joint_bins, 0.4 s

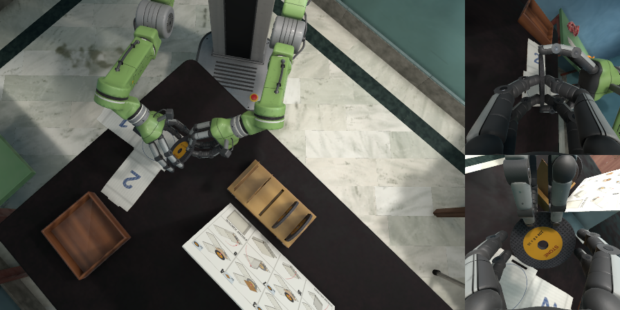R joints 4 6 56 56 81 -116 31, 632 -70 981, 32 64 -70, 87 9 48, 112, tips 18 -64 147, 18 64 147, -18 64 147, -18 -64 147. L joints -4 -3 61 57 80 -97 120, 618 -28 1003, 36 -78 -51, -35 -62 71, 1, tips 18 8 146, 18 -10 146, -18 -9 146, -18 9 146. Torso joints 677. Base. Camera 810 119 1951, -19 -3 -98, -18 98 1

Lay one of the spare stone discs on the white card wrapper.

128 128 128 128 128 128 128 174 128 135 129 128 117 129 128 117 129 128 139 129 128 128 128 128 128 128 128 0 128 128 128 128 128 128 128 128 128 128 128 128 128 128 128 128
